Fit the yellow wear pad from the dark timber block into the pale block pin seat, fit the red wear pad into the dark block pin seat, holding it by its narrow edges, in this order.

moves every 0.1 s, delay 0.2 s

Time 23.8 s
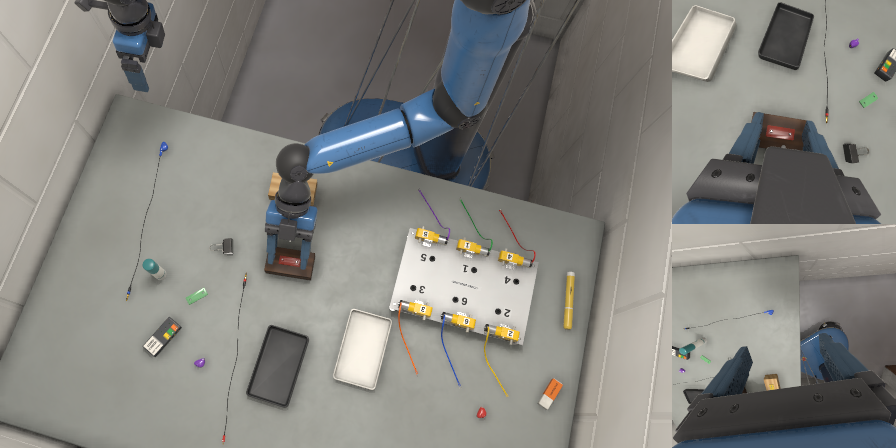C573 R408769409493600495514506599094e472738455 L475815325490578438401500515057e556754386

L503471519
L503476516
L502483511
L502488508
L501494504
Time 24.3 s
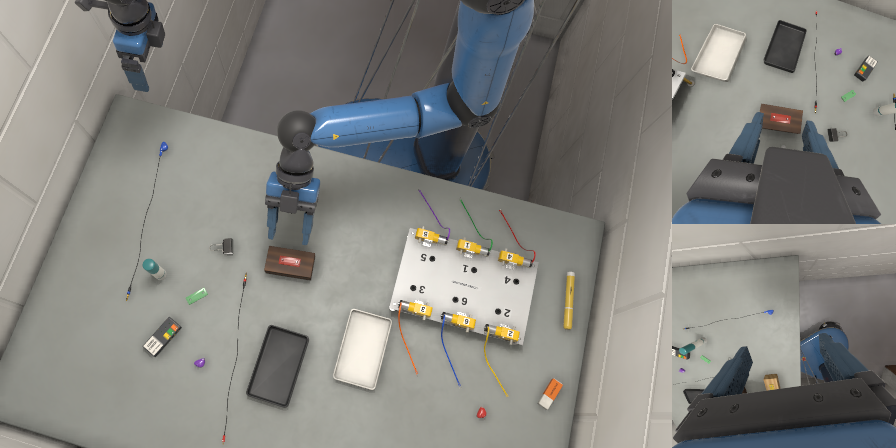C573 R408768409493600495514506599094e472738455 L476799334490578438401500515057e561754385

L500498501
hold
hold
hold
hold
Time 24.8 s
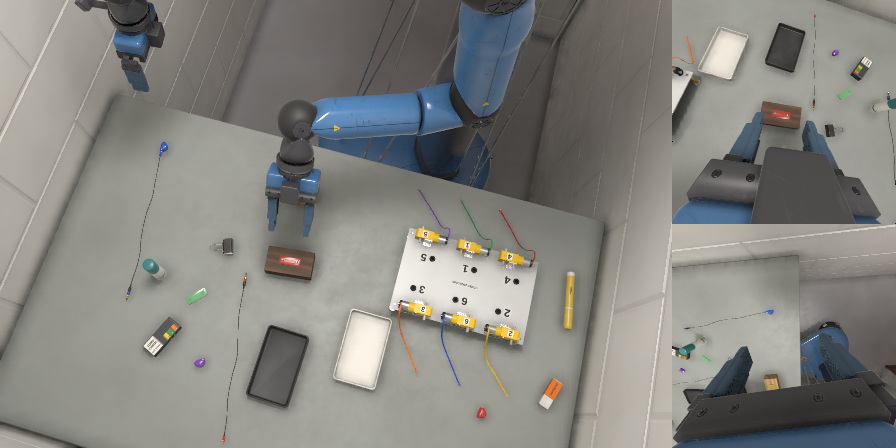C573 R408769409493600495514506599094e472738455 L477797335490578438401500515057e561754385

hold
hold
hold
hold
hold
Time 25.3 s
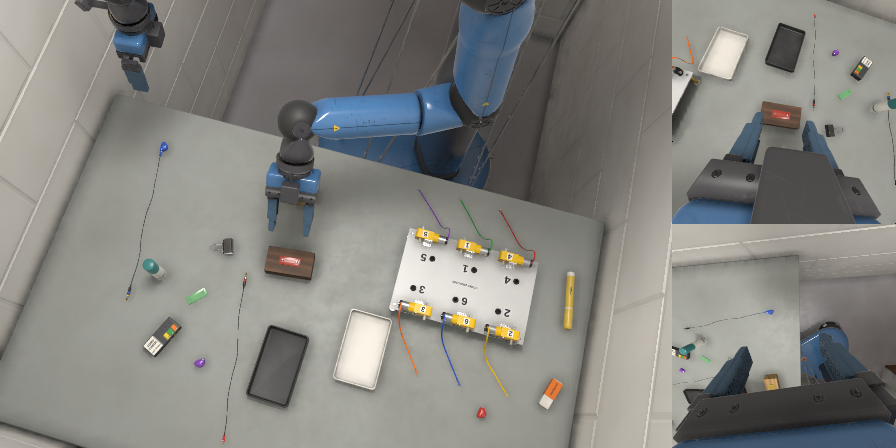C573 R408769409493600495514506599094e472738455 L477797335490578438401500515057e561754385

done
